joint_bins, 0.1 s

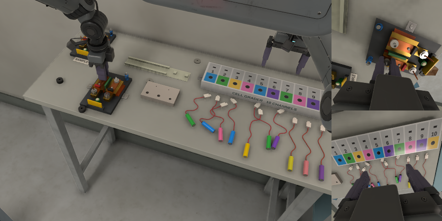R joints -9 2 -14 102 -4 -93 19, 367 -154 185, 0 0 -100, 0 -100 0, 94. L joints -5 53 -37 82 -42 -31 -1, 253 420 51, 0 0 -100, -99 -17 0, 16. Torso joints 751. Base. Camera -435 -39 819, 61 20 -77, 33 -94 2

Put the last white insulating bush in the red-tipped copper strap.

128 128 128 128 128 128 128 255 129 127 127 126 129 128 126 36 128 128 128 128
